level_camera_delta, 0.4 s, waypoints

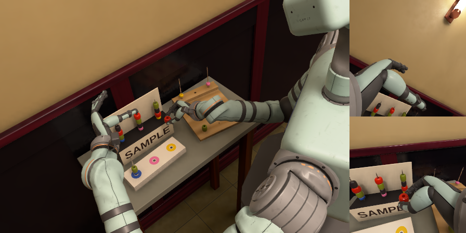R -119 821 769, -75 65 -12, -16 0 99, 9, tips 14 23 104, 14 52 106, 6 38 53. L -211 560 595, 54 4 84, 82 19 -54, 81, tips 13 10 103, 18 -89 104, 3 -89 105. Camera 962, -9 72 69, 99 12 0

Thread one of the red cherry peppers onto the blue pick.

R437486427500478500491t502516495i502484494m500500500 L500500500500500500500
